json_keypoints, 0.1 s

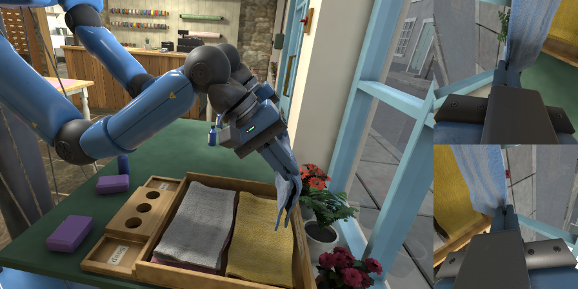R 779 -264 974, 69 0 -72, 72 0 69, 5. L 779 -67 973, 70 0 -72, -72 1 -70, 5. Base. Camera 706 -673 1189, -13 91 -40, 98 17 6
{"right": {"points": [695.4, -263.4, 1060.4, 769.7, -263.5, 965.3, 788.0, -263.5, 983.0]}, "left": {"points": [695.3, -66.7, 1059.4, 769.9, -66.6, 964.6, 787.6, -66.7, 981.7]}, "base": [0.0, 0.0, 0.000]}

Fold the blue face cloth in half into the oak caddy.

{"right": {"points": [700.8, -293.2, 1055.4, 777.9, -293.9, 962.5, 795.3, -294.1, 980.3]}, "left": {"points": [701.2, -95.6, 1055.6, 778.0, -96.2, 962.6, 795.5, -96.2, 980.3]}, "base": [0.0, -0.1, 0.000]}
